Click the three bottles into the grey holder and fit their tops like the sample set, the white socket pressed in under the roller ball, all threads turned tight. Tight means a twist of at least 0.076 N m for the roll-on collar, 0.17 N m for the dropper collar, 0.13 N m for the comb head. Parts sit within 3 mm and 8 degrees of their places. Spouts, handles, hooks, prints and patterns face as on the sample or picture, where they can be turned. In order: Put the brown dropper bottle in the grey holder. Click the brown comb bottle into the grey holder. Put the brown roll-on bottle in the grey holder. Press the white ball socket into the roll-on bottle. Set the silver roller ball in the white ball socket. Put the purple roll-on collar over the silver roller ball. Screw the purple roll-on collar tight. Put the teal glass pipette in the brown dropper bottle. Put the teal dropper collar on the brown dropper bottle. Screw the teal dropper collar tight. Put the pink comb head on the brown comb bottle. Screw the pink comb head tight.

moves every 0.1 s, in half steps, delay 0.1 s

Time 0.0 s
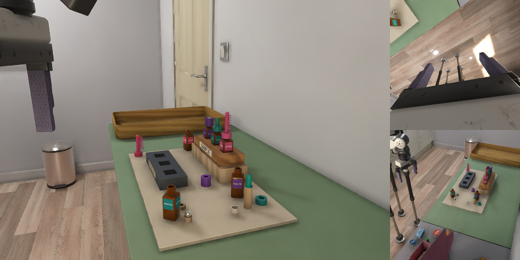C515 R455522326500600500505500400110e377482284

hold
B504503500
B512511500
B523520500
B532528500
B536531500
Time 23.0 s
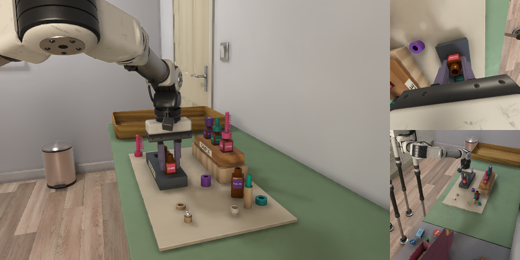C515 R482574434500600500405500468029e458486351

hold
R500496500499500503511
hold
hold
R498496501500500500500
hold
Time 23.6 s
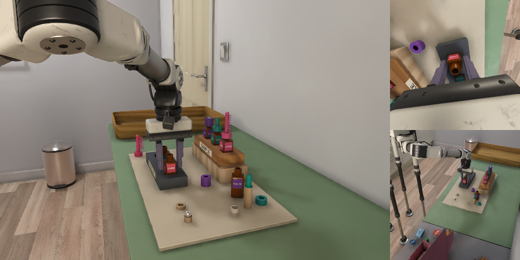C515 R482573434500600500405500468040e458486352

hold
R499492498
R499478498
R500462500e494496492
R501450502e497510485
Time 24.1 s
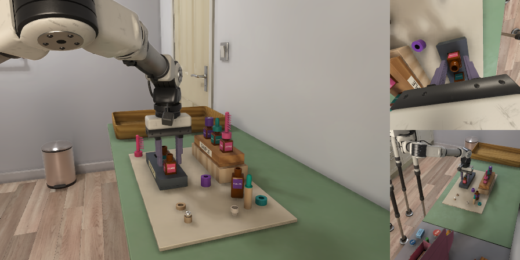C515 R482570434500600500405500468040e457484351

R508450497500494500506e497508485
R520454491500486500500e495498489
R541462482498470501500
R564468470498452501500
R580478464500442500500
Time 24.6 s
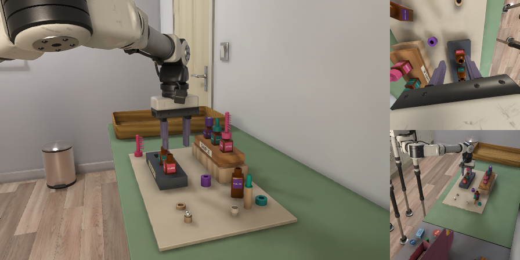C515 R489557431500600500412500452046e456485348

R586488463500438500500
R588498461500434500500
R588506461500434500500
R585514461500436500500
R583522462499438498500
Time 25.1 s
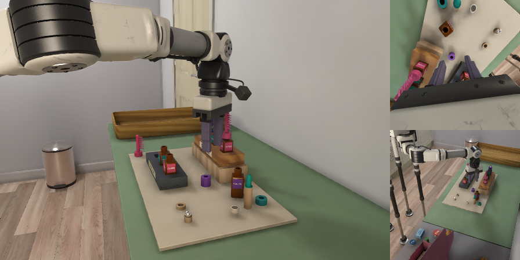C515 R512556421499600501454500411046e458492348

R569530469499448498500
R544534482499466498500
R520528491501482497500
hold
R502502499500500500500
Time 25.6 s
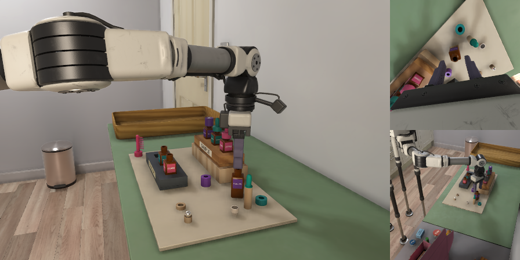C515 R525563415500600500486500401046e461499351

hold
hold
R500514500
R500530500
R498544501
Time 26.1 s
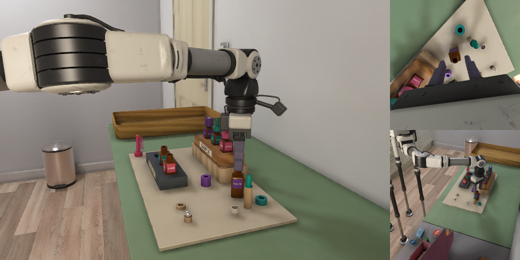C515 R525565415500600500486500401046e461500351

R500548500
R500544500
R500534500
R500518500
R500506500
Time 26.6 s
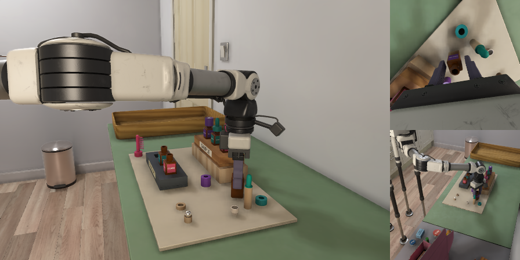C515 R525576415500600500486500401046e462506351

hold
R500500500500498500478
hold
R500500500500500500500
hold
hold
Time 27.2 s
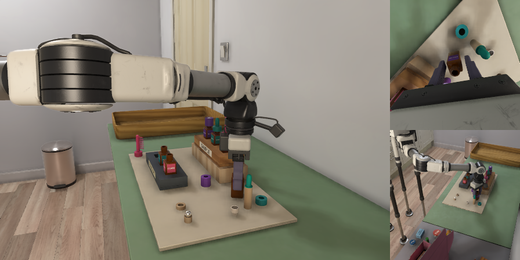C515 R525576415500600500486500401043e462506351

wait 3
R500500500500500500494
hold
hold
R497474502
R491446508500498500500
R476424521500494500500
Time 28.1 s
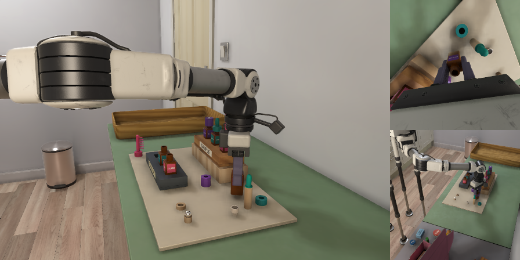C515 R525573416500600500486500401029e462505351

R460418537500490500500
R446426552500486500500
R437438560500484500500
R432452567500482500500
R428464569500482500500
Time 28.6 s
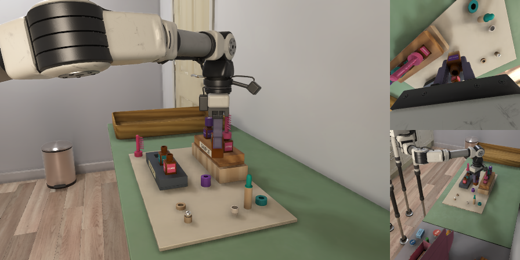C515 R512553428501600500498500400029e460494352

R424476572499482503500
R422482573501480502500
R422492573500480500500
R423502575500480500500
R425514574501480502500
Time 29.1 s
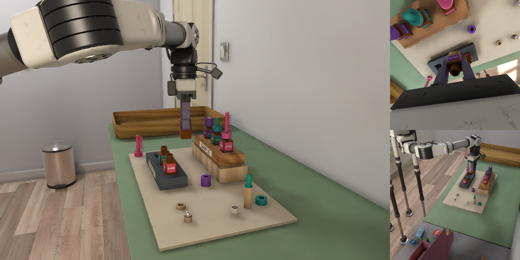C515 R490549448500600500516500401029e462489360

R425528571501482502500
R432546564500484500500
R443560554500486500500
R463562535501490502500
R483552517
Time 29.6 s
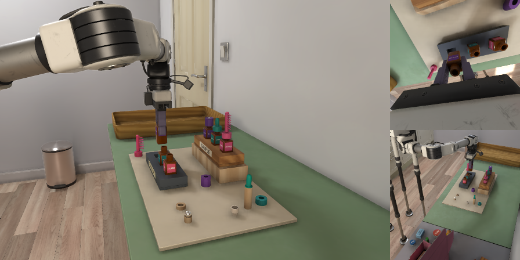C515 R473560464500600500531500405029e466493373

R495530503500498500500
hold
R500500500
hold
R500502500
R500512500
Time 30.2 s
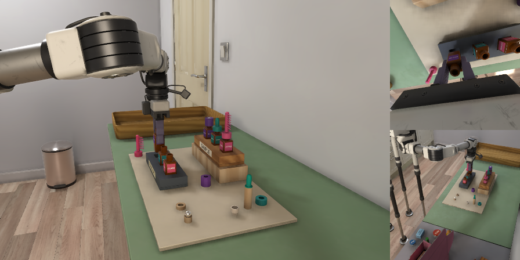C515 R471565466500600500533500405029e467497375

R500526500
R500534500
R500534500
R500530500
R500526500
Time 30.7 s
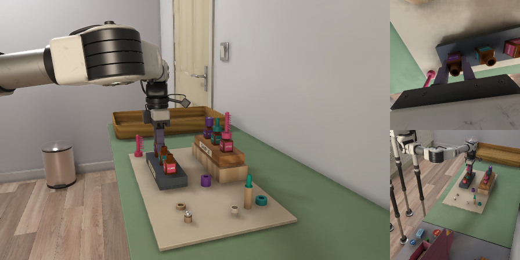C515 R471573466500600500533500405029e467500376

R500524500
R500526500
R500532500
hold
R500520500
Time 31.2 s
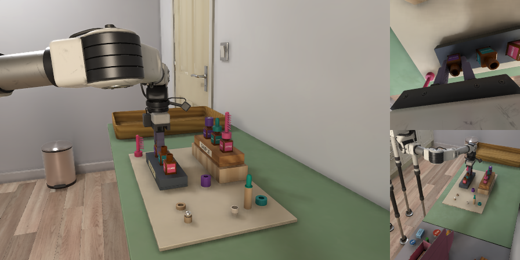C515 R471574465500600500533500405029e467502376

R500508500
R500500500
R500494500
hold
hold
R500492500500500500511
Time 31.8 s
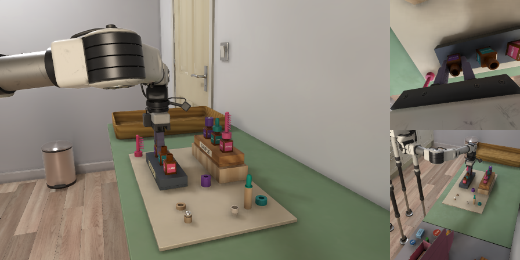C515 R471574466500600500533500405029e467501376

hold
hold
hold
R500494500
R500478500
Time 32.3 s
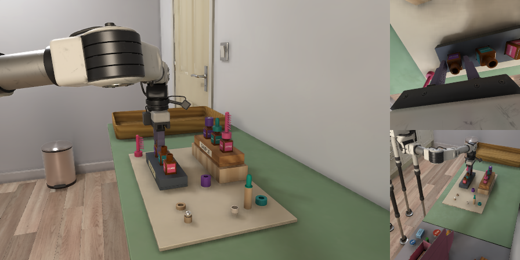C515 R471573466500600500533500405040e467501376

R500460500
R500450500
R504450492500502500491
R512458479
R529470458500504500500
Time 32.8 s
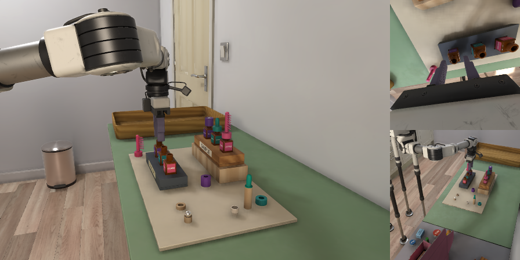C515 R472562464500600500532500405040e466495375

R547480434500508500500
R557492417500510500500
R561500412500510500500
R561506412500510500500
R559510413500510500500
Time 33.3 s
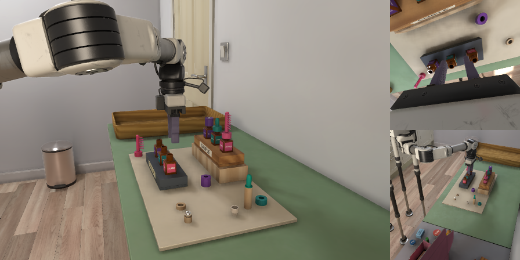C515 R486558445500600501525501403040e463494359

R559512413499510498500
R561514412499510498500
R559518413498510501500
R559522413498510501500
R559524413500510500500
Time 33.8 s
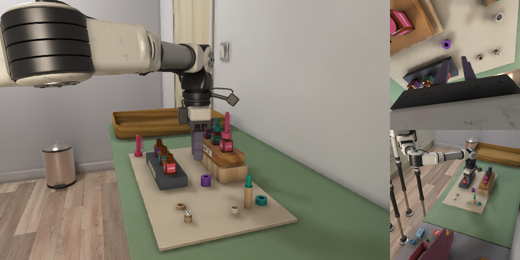C515 R502562421499600500515500401031e457497344

R557528414500510500500
R557532417499510498500
R556538420499508498500
R545542432500506500500
R530542455500506500500
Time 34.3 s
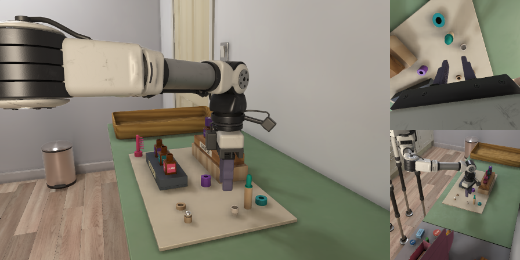C515 R518571399500600500507500400031e453502336

R517532476
R508516490
hold
hold
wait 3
R499500503
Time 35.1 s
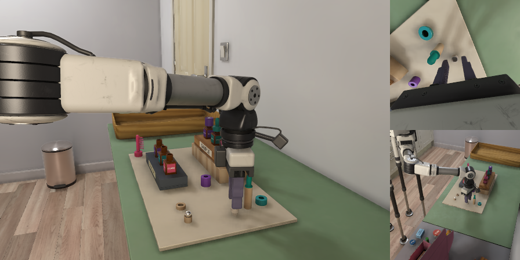C515 R521577394500600500505500400031e453506335

hold
hold
hold
R500512500
R499524498
R499524498
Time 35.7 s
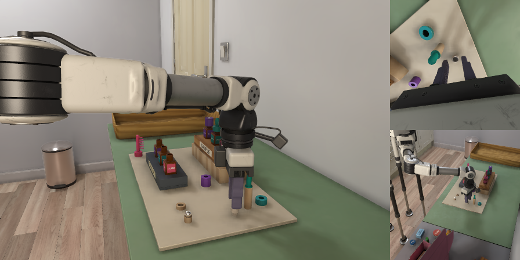C515 R521578394500600500505500400031e453506335

R500514500
R500506500
hold
R500500500500500500481
R500500500
hold
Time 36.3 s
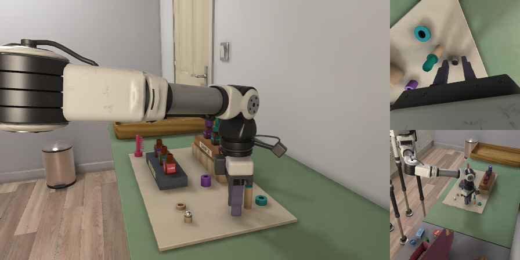C515 R521581394500600500505500400031e453508335

hold
hold
hold
hold
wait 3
R492480513500498500495
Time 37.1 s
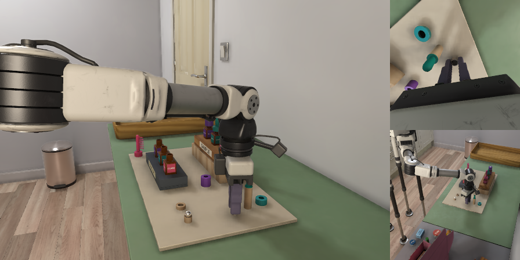C515 R521581394500600500505500400016e453508335

R480458528
R465448551500496500500
R451448570500494500500
R446452581500492500500
R443456583500492500500
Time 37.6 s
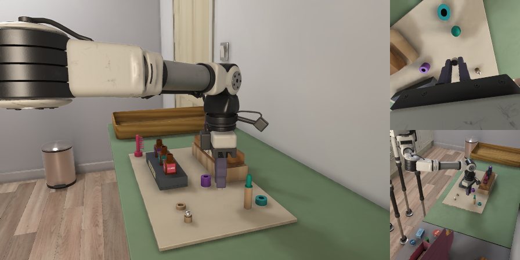C515 R512570407500600500509500400016e454502337

R441462584501492502500
R443466586501492502500
R443468586500492500500
R441470587500492500500
R439474588501490502500
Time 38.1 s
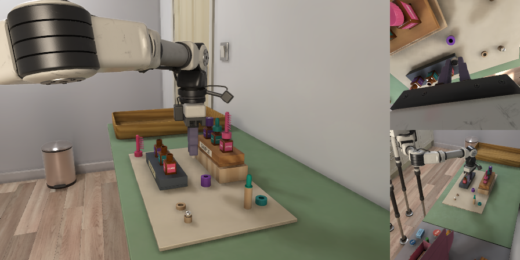C515 R496560430500600500516500401016e458496346

R439476588501490502500
R441480587500492500500
R439482588500492500500
R439490588500492500500
R443500583500492500500
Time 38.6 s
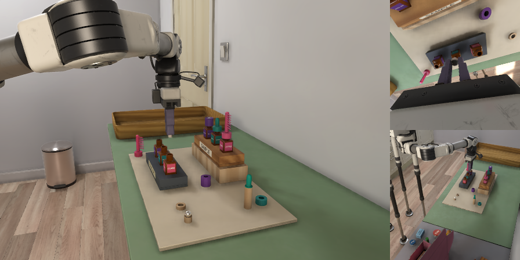C515 R480554454500600500524500403016e463492362

R458514563501494502500
R474522540
R488516518
hold
R500500500500498500500
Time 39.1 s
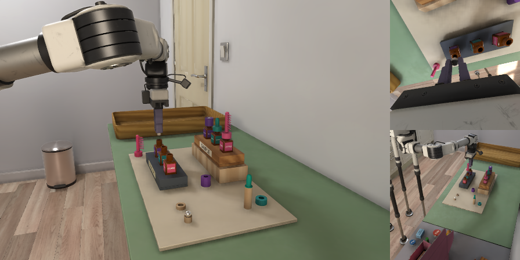C515 R471557466499600500528500404016e466493375

hold
hold
R500512500
R500524500
R500522500
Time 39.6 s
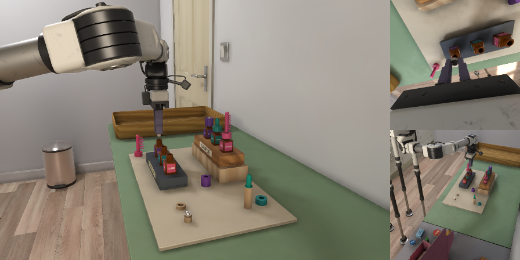C515 R471559466499600500528500404016e466493375

R502514499
R499514498
R499522498
R500528500500500500500
R500532500
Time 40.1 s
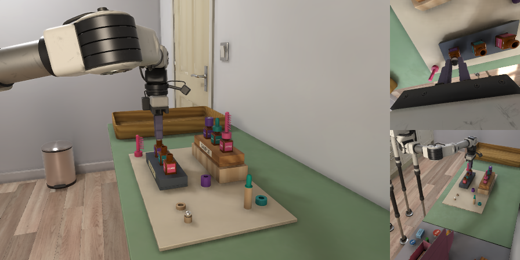C515 R471562465500600500528500404016e466495375

R500534500
R500528500
R500518500
R500506500
R500500500
R500494500
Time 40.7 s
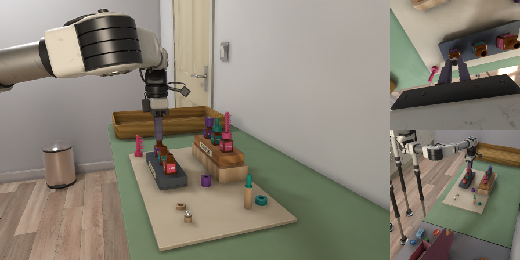C515 R471563465500600500528500404016e466496375

R500492500
hold
hold
R500492500500500500511
hold
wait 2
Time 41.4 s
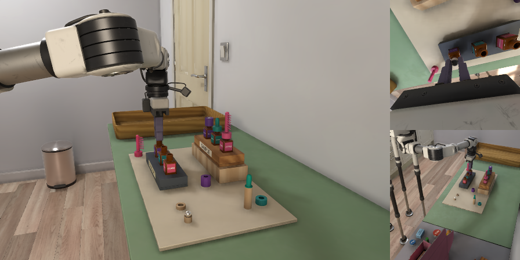C515 R471563465499600500528500404016e466496375

hold
hold
R500498500
R500490500
R502480492
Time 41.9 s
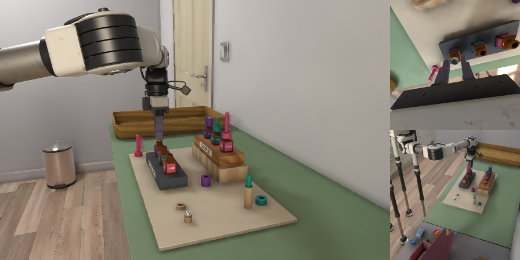C515 R471562465499600500528500404027e466495375

R506474477
R514474454500498500500
R523482428500496500500
R528492410500494500500
R529500405500494500500e473494414
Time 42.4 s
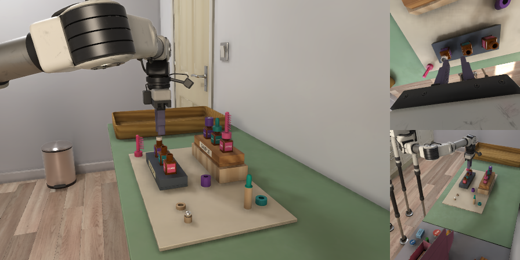C515 R474556456500600500530500405027e464492366

R531506404500494500500
R531510404500494500500
R531514404500496500500
R528518403498496501500
R529520405498494501500
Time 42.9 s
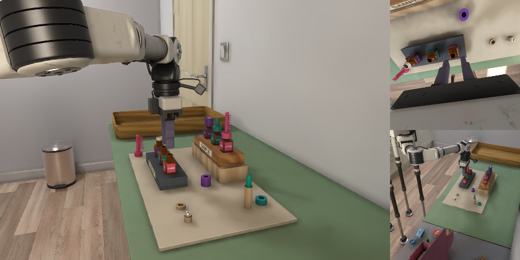C515 R483558430500600501535501406027e456493343

R529522405499494498500
R530526406499496498500
R530530406500496500500
R528534410498494501500
R526540411498494501500
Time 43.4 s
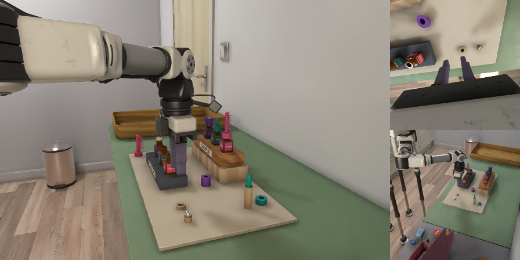C515 R491564404500600501539501408027e445498326

R523542428500496500500
R516542453
R507530475
R502514492
hold
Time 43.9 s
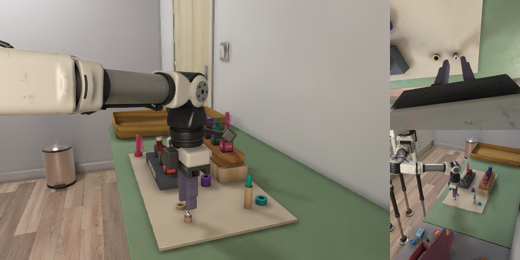C515 R496575388499600501542501409027e438504318

R500500500
hold
R500508500
R501520502
R501524502
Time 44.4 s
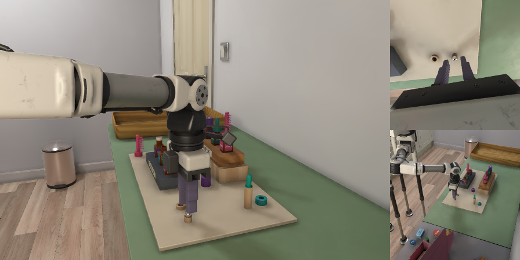C515 R496576388500600501542501409027e438504318

R500520500
R500512500
hold
hold
R500500500500498500483
hold
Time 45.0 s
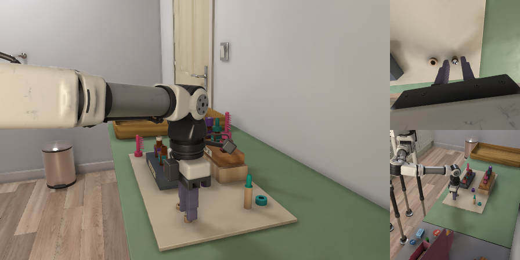C515 R496580388500600501542501409027e439506319

hold
hold
hold
hold
R500500500500500500497
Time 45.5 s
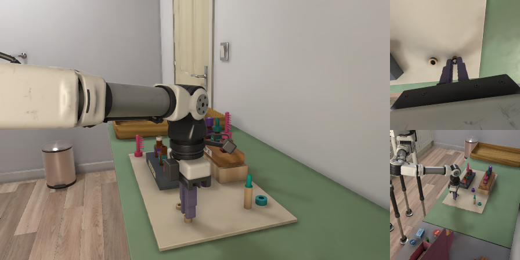C515 R496580388500600501543501410011e439506319

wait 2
R500494500
R499484503
R494468516
R489456534
R481450557500498500500
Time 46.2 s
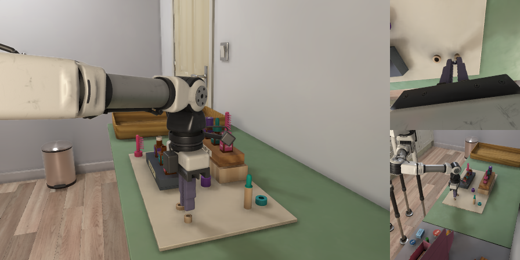C515 R495575390500600501543501410011e439504319

R477450576500496500500
R473456587500496500500
R472460590500496500500
R472464593500496500500
R472468593500496500500
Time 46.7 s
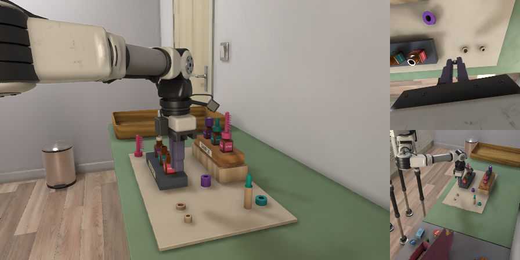C515 R489563412500600500546500411011e447497329

R471472595500496500500
R473474594500494500500
R473476594
R471478595501496502500
R469482596501494502500
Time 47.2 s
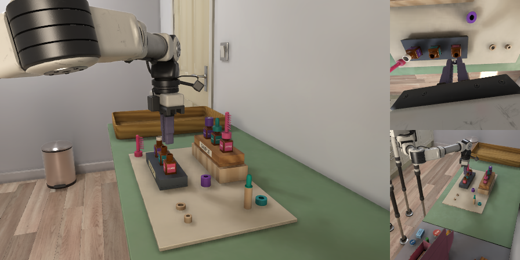C515 R481555437500600500549500413011e458493347

R469486596
R471494595502496499500
R474502589502496499500
R481514567500496500500
R488522540
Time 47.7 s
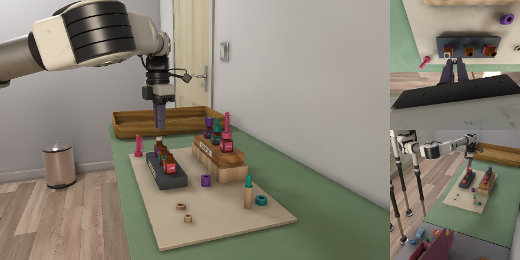C515 R473554462500600500553500415011e465491370

R494518516
hold
R500500500
hold
R500502500
R500512500
